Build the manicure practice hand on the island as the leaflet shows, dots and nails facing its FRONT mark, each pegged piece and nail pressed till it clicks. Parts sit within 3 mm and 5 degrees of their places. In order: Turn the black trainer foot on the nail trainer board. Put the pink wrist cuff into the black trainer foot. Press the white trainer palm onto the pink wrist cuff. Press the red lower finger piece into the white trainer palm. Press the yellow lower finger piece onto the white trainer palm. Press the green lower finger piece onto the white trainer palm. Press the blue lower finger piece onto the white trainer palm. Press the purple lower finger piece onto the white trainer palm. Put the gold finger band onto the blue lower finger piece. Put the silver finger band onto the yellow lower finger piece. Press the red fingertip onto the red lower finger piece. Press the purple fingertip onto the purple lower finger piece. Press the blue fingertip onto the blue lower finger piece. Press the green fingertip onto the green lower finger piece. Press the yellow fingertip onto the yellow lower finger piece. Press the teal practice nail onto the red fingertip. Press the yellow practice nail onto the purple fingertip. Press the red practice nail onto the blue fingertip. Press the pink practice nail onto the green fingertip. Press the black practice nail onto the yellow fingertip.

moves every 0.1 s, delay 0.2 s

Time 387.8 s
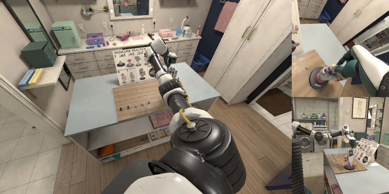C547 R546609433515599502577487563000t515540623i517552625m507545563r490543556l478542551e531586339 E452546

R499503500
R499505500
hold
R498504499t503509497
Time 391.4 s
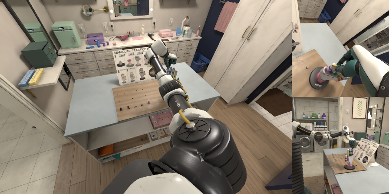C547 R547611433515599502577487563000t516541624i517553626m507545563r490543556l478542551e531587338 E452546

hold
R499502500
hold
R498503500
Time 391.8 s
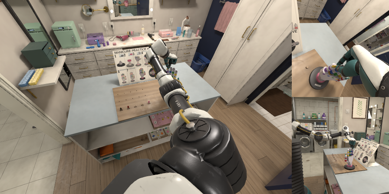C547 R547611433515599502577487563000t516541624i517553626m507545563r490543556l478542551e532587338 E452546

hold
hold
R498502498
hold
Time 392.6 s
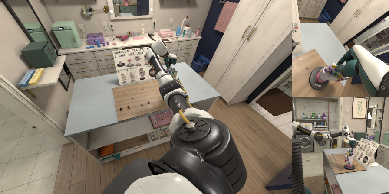C547 R547611432515599502577487563000t516541624i517553626m507545563r490543556l478542551e532587338 E452546

hold
R498497499
hold
hold
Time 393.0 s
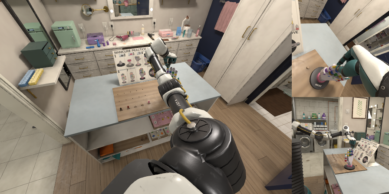C547 R546610433515599501577488563000t516541624i517553626m507545563r490543556l478542551e530586338 E452546

hold
hold
R501494498
R501490498
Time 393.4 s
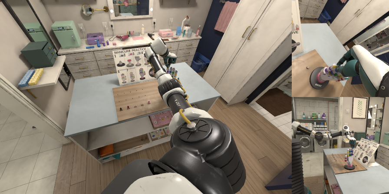C547 R546610433515599501577488563000t516541624i517553626m507545563r490543556l478542551e530586338 E452546

R501485498
R501485497
R501488497
Rt502509496
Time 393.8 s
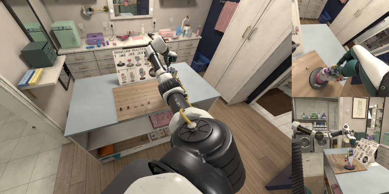C547 R546607433515599501577488563000t517541624i517553626m507545563r490543556l478542551e530585338 E452546

hold
hold
hold
R499499498496495498500
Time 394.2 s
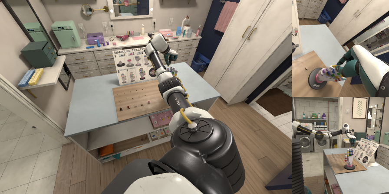C547 R547605433515599501577488563000t517540624i517552625m507545563r490543556l478542551e530584339 E452546

R499499499493489497500
R499499500491485497500
R499498500490485497500
R499498499490486497500
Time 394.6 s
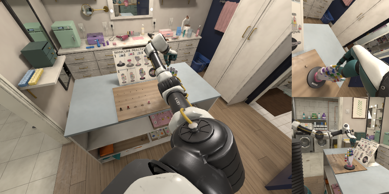C547 R546605433518598497570490571000t517540624i517552625m507545563r490543556l478542551e530584339 E452546

R498499499491486497500
R499501499493489497500
R499502499496493498500
R500505498
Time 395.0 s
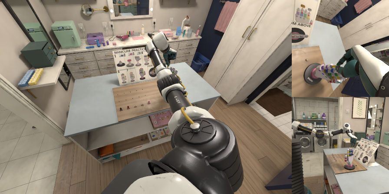C547 R546606433523596488555498584000t517540624i517552625m507545563r490543556l478542551e529581340 E452546

R500507497500499500500
R501507497
R500505497t501510497
R500503497
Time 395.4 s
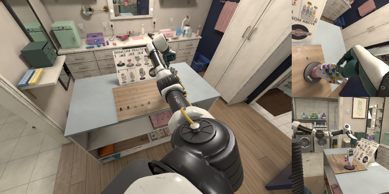C547 R546609433525596486551499586000t517540624i517552625m507545563r490543556l478542551e528582340 E452546

hold
R500500498
hold
hold
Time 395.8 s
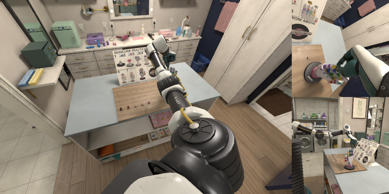C547 R546610433525596486551499586000t516540624i517552625m507545563r490543556l478542551e529582340 E452546

R500503498
R500505498
hold
R499504497
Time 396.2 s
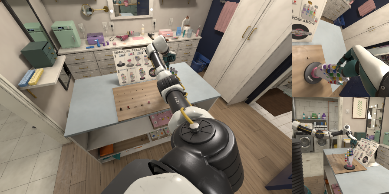C547 R546610433525596487551499586000t515540624i517552625m507545563r490543556l478542551e529582340 E452546

R499504496
hold
R501504496
hold
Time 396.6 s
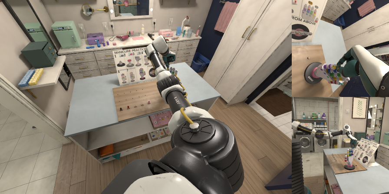C547 R546610433525596487551498586000t515541624i517552626m507545563r490543556l478542551e529582340 E452546

R502504497
hold
R501504499
hold
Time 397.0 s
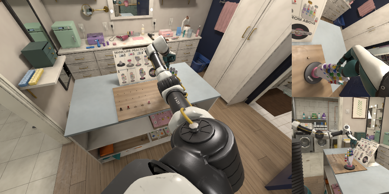C547 R546610433525596487551498586000t515541624i517552626m507545563r490543556l478542551e529583340 E452546

R499504499
hold
R499504497
hold
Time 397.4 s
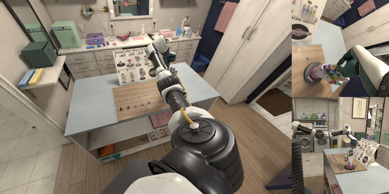C547 R546610434525596487551498586000t515541624i517552626m507545563r490543556l478542551e529582340 E452546

R500503496
hold
hold
hold
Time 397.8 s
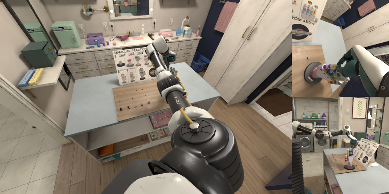C547 R546610433525596487551498586000t515541623i517553626m507545563r490543556l478542551e529582340 E452546

hold
R499504497
Rt504508497
R498504497
R499504496
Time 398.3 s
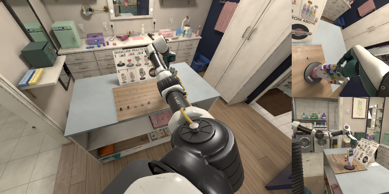C547 R546610433525596487551498586000t515541623i517553626m507545563r490543556l478542551e529582340 E452546

hold
R501503495
R501503496
R502503497
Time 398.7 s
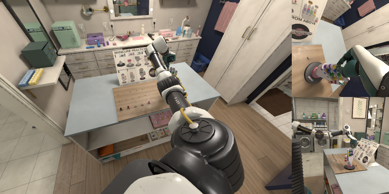C547 R546610433525596487551498586000t516541623i517553626m507545563r490543556l478542551e529583340 E452546

hold
R501503498
R500504499
R499504499
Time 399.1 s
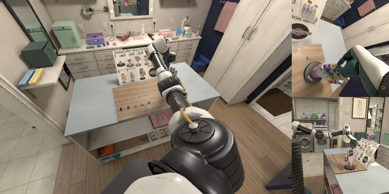C547 R546610433525596487551498586000t516541623i517553626m507545563r490543556l478542551e530583340 E452546

hold
hold
R499503496
hold
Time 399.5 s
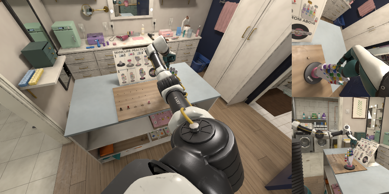C547 R546610434525596487551498586000t516541623i517553626m507545563r490543556l478542551e529582340 E452546

hold
hold
R500504497
R500505497
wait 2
R500504498
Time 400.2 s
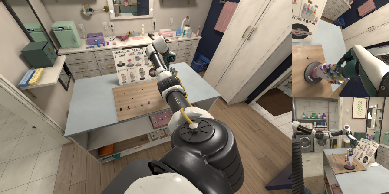C547 R546610433525596487551498586000t516541623i517553626m507545563r490543556l478542551e529583340 E452546

R499504499
hold
R498504497i502487495
R499504495
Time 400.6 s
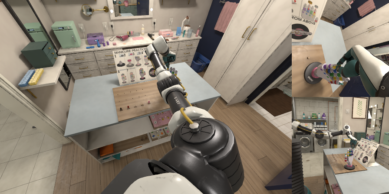C547 R546610434525596487551498586000t516541623i517553626m507545563r490543556l478542551e529582340 E452546

hold
R501504495
R502504496
hold
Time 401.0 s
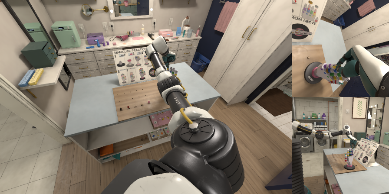C547 R546610433525596487551498586000t516541623i517553626m507545563r490543556l478542551e529583340 E452546

R502504498
R501504499
R500504500
R498505499
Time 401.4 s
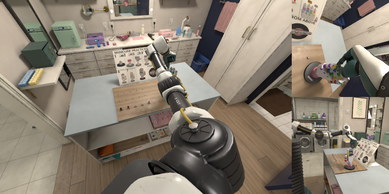C547 R547610433525596487551498586000t516541623i517553626m507545563r490543556l478542551e530583340 E452546

R498504498
R498504497
R499504496
hold
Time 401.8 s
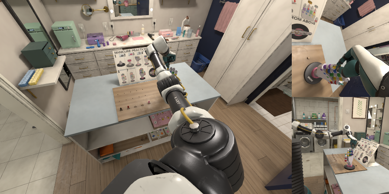C547 R546610434525596487551498586000t516541623i517553626m507545563r490543556l478542551e529582340 E452546

hold
hold
R500499497t504507498
R500495498
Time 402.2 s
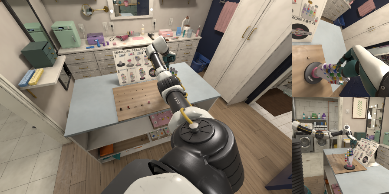C547 R546611433525596487551498586000t516541623i517553626m507545563r490543556l478542551e529583340 E452546

R500495498
hold
hold
hold
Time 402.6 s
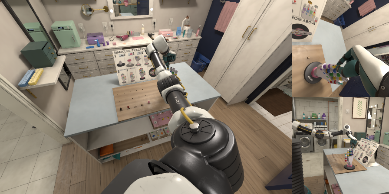C547 R546610433525596486551499586000t517540624i517552626m507545563r490543556l478542551e529582340 E452546

R500497498
R500497498
R500497498
hold
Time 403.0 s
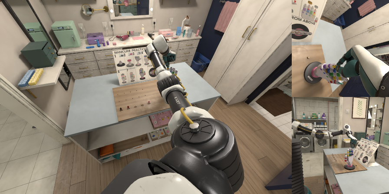C547 R546609433525596486551499586000t517540624i517552625m507545563r490543556l478542551e529582340 E452546

hold
R500504498
R500509497
R499508497
R499506496499500500500
R500503497
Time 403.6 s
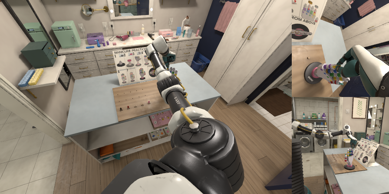C547 R546611433525596487551499586000t517540624i517552625m507545563r490543556l478542551e529582340 E452546

R500503496
hold
R501503496
R501503497
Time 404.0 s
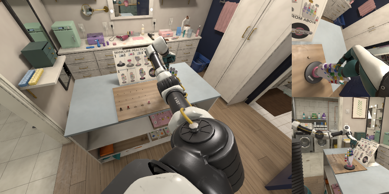C547 R546611433525596486551499586000t517540624i517552625m507545563r490543556l478542551e529583340 E452546

R502503498t501509497
R501503499
hold
R499503499
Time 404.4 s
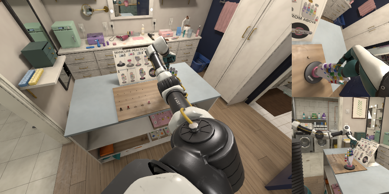C547 R546611433525596486551499586000t517540624i517552625m507545563r490543556l478542551e529583340 E452546

hold
R499503497
hold
hold
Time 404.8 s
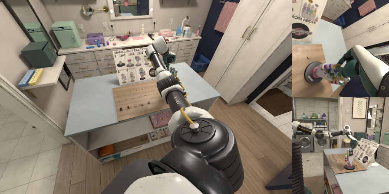C547 R546611433525596486551499586000t517540624i517552625m507545563r490543556l478542551e528582340 E452546

hold
R499499497
R499495498
hold
R500496498
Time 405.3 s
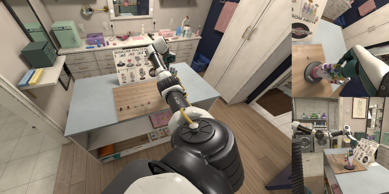C547 R546611433525596486551499586000t517540624i517552625m507545563r490543556l478542551e529583340 E452546

hold
hold
hold
hold
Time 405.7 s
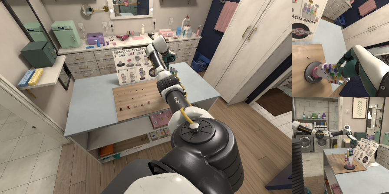C547 R546611433525596486551500586000t517540624i517552625m507545563r490543556l478542551e528582340 E452546

R500497498
hold
hold
hold
R500494498
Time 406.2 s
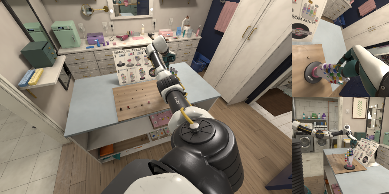C547 R546610433525596486551499586000t517540624i517552625m507545563r490543556l478542551e528582340 E452546

R501489498
R501485498t500509497
R501485498
R500489498
hold
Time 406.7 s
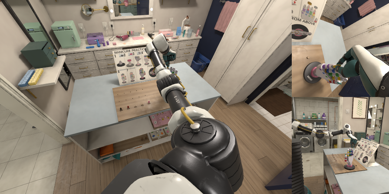C547 R546607433525596486551499586000t517540624i517552625m507545563r490543556l478542551e528580341 E452546

hold
hold
hold
R500491496501498500500
R498485494501496500500
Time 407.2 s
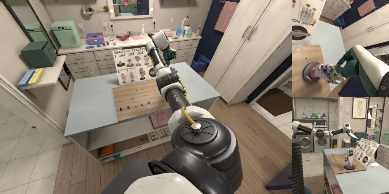C547 R546605433525596486551499586000t517540624i517552625m507545563r490543556l478542551e528579341 E452546

R491487488501492501500
R483494480501489501500
R477501473501486501500
R472509468502484502500
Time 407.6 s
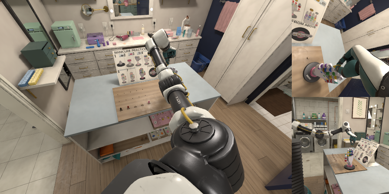C547 R543602430526596490543498590000t517540624i517552625m507545563r490543556l478542551e533585338 E452546

R468517464502482502500
R466524462501481502500
R465527461501481502500
R465529462501484502500
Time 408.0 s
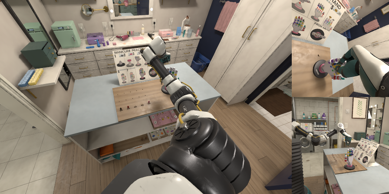C547 R532607419526597498524496597000t517540624i517552625m507545563r490543556l478542551e546593332 E452546

R465531462501486502500
R466533465501486503500
R467536466501486502500
R469537467501485502500
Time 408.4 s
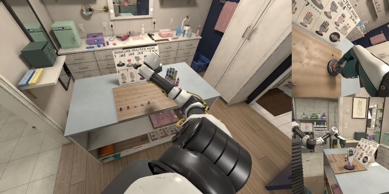C547 R517620404523597506500494600000t517540624i517552625m507545563r490543556l478542551e559602321 E452546

R469539468501484502500
R471540469501485502500
R472541470501486502500
R476540474501487501500
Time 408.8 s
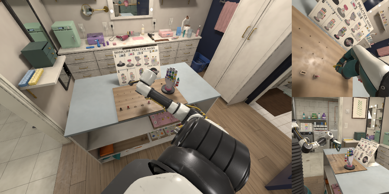C547 R505636391519597512479492598000t517540624i517552625m507545563r490543556l478542551e558614310 E452546

R480539479501488501500
R488532487501491501500
R494522493501494501500t499510497
R498511498
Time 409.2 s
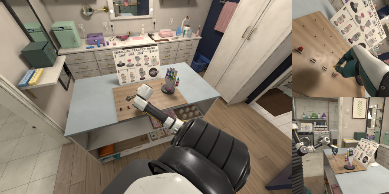C547 R498650384516597516465491593000t517540624i517551625m507545563r490543556l478542551e555622300 E452546

R499503499
hold
hold
hold
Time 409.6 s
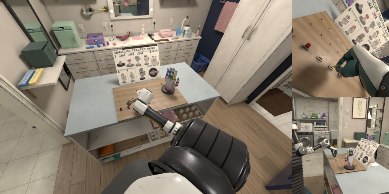C547 R497655383515597517462490592000t516540624i517551625m507545563r490543556l478542551e554624296 E452546

hold
hold
R499499501
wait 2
R499499499
hold
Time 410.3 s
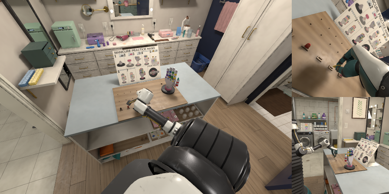C547 R497655384515597517462490592000t516540624i517551625m507545563r490543556l478542551e554624296 E452546

hold
R499502499499503500500
R499506499498506499500
R498508499498505499500
R498507499499503499500
R499506499
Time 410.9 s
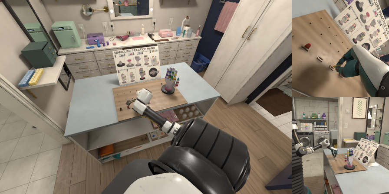C547 R496657383516598514466492594000t516540624i517551625m507545563r490543556l478542551e550625296 E452546

R500504499
hold
R500501499
hold
